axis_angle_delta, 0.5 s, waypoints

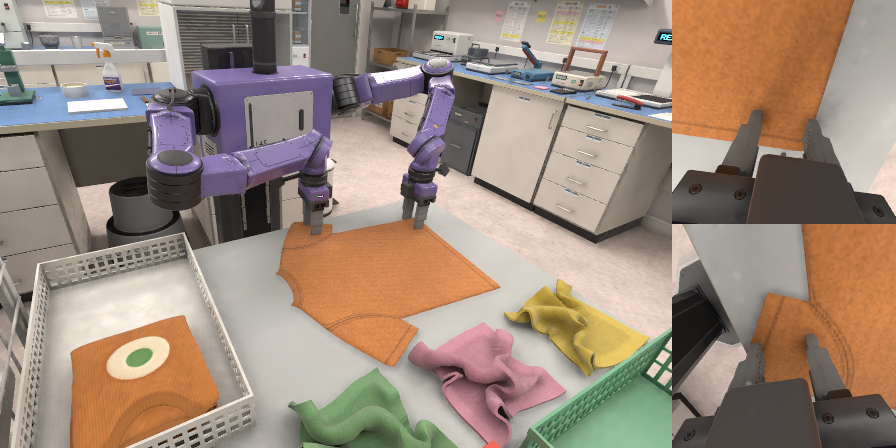R 292 -2 799, 0 0 -100, 98 -21 0, 45. L 412 252 799, 0 0 -100, -98 21 0, 46. Base. Camera 1013 -487 1319, -68 53 -51, 59 81 5

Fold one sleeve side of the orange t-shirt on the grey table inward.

right position: 0.0 0.0 -0.6; rotation: 0.27 -0.86 0.43 0.2
left position: 0.0 0.0 -0.8; rotation: 0.90 0.30 0.31 0.6; gripper: 4.3
base: 0.0 0.0 -0.1
